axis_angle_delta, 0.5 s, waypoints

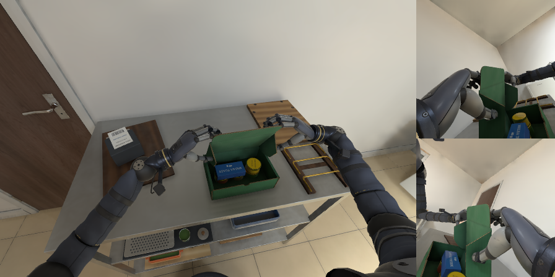R 491 -292 198, 5 90 -43, 21 41 89, 85, tips 15 -6 123, 21 93 125, 4 93 126, -12 95 121, -28 95 107. L 480 -90 198, 13 -90 -42, -25 38 -89, 75, tips 15 -3 125, 20 -94 126, 4 -92 126, -12 -89 122, -27 -91 109. Base. Head -9 46. Camera 130 -13 609, 69 -11 -72, -16 -99 0

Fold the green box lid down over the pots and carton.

right position: -4.0 -0.2 -3.5; rotation: 0.06 -1.00 0.02 20.6; gripper: 7.3; thumb: 0.0 0.9 0.2; index: 0.0 -0.3 0.1; middle: 0.0 -0.1 0.0; ring: 0.0 -0.8 0.0; little: 0.0 -0.6 0.2
left position: -3.9 -0.2 -3.5; rotation: 0.06 -1.00 -0.01 20.9; gripper: 7.5; thumb: 0.1 0.0 0.0; index: 0.1 0.2 0.0; middle: 0.0 0.0 0.0; ring: 0.0 0.0 0.0; little: 0.0 0.1 0.0
base: 0.0 0.0 0.0
head: 0.1 0.0
